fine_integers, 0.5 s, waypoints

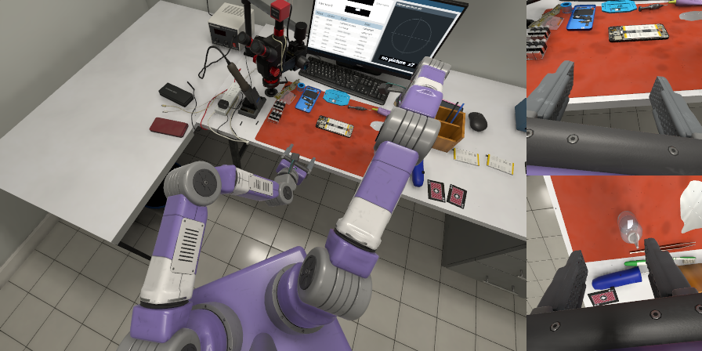R 391 -652 207, 3 -4 -100, 76 -65 6, 63. L 452 -343 113, 64 -70 -31, -77 -61 -20, 83. Camera 31 -24 885, 45 -18 -88, -37 -93 0
39095,-65247,20698,28007,12971,195,6299,45185,-34306,11265,19802,-11445,15802,8300

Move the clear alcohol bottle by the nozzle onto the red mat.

39075,-68145,18350,29265,9316,369,5999,47096,-38169,7643,18896,-8485,15912,8000
